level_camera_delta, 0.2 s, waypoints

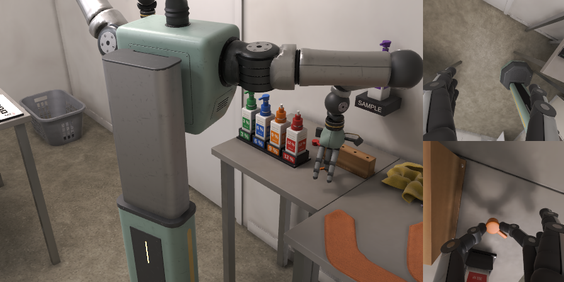R 376 822 1295, 0 100 0, -48 0 -88, 20, tips 0 -21 144, 23 86 141, 0 17 146, -23 86 141. L -259 562 1757, 0 100 0, 85 0 -53, 126, tips 0 76 145, 23 -74 147, 0 -74 147, -23 -74 147. Base. Camera 1720, -2 48 88, 100 3 0

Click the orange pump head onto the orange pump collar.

R500494500500500500485t500514495i500493503m500479491r500493504 L500500500500500500500 B500500500
